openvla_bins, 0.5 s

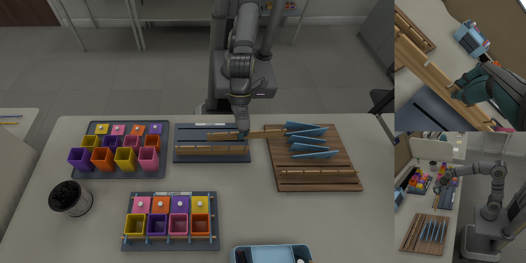R 142 5 675, 4 48 88, 2 88 -48, 0, tips 13 34 104, 21 45 106, 6 45 105. Base. Camera 694, -1 -55 -83

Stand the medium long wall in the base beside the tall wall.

60 125 158 133 129 125 0 128 128 128 128 128 128 128 128 128 128 128 128
